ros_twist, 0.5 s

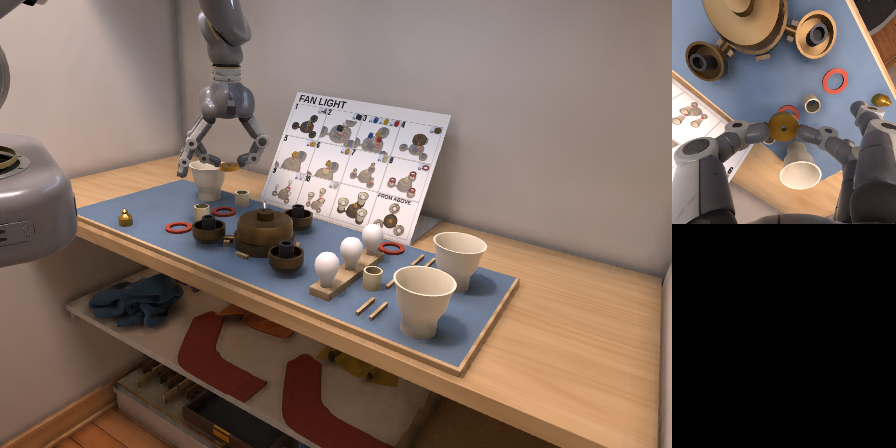R 528 317 141, 1 0 -100, -92 40 0, 33, tips 0 -30 158, 30 95 176, 0 26 161, -30 95 176. Base. Camera 77 -646 440, 57 73 -38, 80 -60 6

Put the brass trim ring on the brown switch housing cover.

twist: {linear: {x: -0.005, y: -0.271, z: -0.020}, angular: {x: 0.01, y: 0.00, z: -0.36}}
gripper: {position: 0.018}
thumb: {thumb_x: 0.000, thumb_y: 0.000, thumb_z: 0.000}
index: {index_x: 0.000, index_y: 0.000, index_z: 0.000}
middle: {middle_x: 0.000, middle_y: 0.000, middle_z: 0.000}
ring: {ring_x: 0.000, ring_y: 0.000, ring_z: 0.000}
cmd_vel: {linear: {x: 0.000, y: 0.000}, angular: {z: 0.000}}
